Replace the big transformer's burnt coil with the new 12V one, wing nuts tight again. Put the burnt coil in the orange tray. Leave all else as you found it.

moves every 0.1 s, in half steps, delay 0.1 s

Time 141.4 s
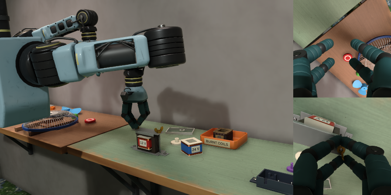C511 R486572500499600500406499535000t521494630i519504630m481508632r481496630e510507428 L442531555500600500402500481026t519521631i519479631m481479631r481521631e371495575

hold
Rt498518489i500476483m500470480r500523483
Rt499503497i500495495m500489493r500505495
R500496500t499491500i500511501m500506499r500489501
R501486498t499489501i500513502m500509500r500487502
R501472498t499489501i500512502m500509500r500486502
R505462493500506500500t498492501r500492501
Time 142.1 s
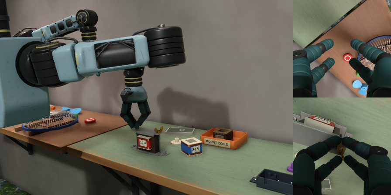C511 R486571500499600500407500536010t520486631i519512630m481514631r481488630e509506428 L442531555500600500402500481026t519521631i519479631m481479631r481521631e371495575

R513460485500516500500t499498500m500502500r500497500
R533472467500534500500
R555486450501552498500t500502500
R571496435501568498500
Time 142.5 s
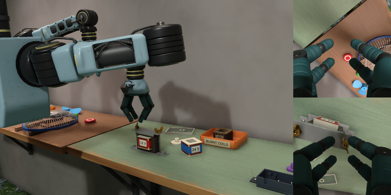C511 R490565497499600500412499547019t519482631i519517631m481518631r481482631e509506421 L442531555500600500402500481026t519521631i519479631m481479631r481521631e371495575

R576498431500572497500
R566506441498562499500
R547514457498546499500
R526526477498528499500
